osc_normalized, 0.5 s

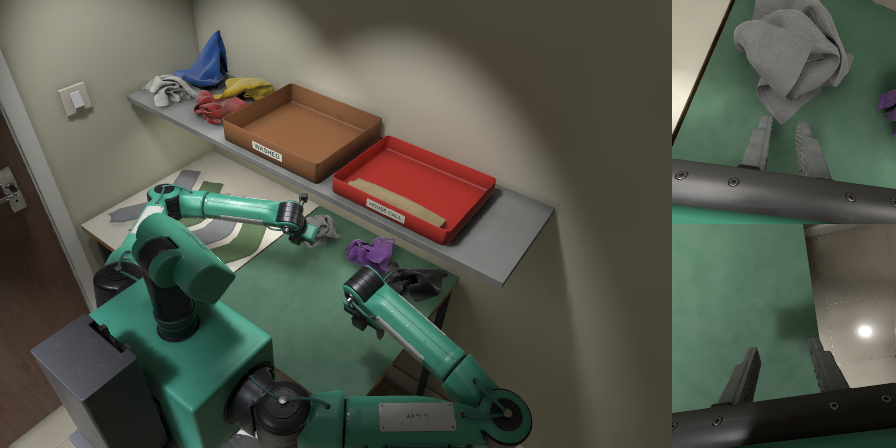R 436 -211 932, 26 1 -97, 0 -100 -1, 50. L 675 192 824, 49 9 -87, 18 -98 0, 25. Base. Camera -263 -590 1960, 61 44 -66, 60 -80 3

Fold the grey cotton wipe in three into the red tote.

[0.000, 0.000, 0.000, 0.000, 0.000, 0.000, 0.10, 0.079, 0.024, -0.115, 0.022, -0.126, 0.115, 0.55, 0.000, 0.000, 0.000]
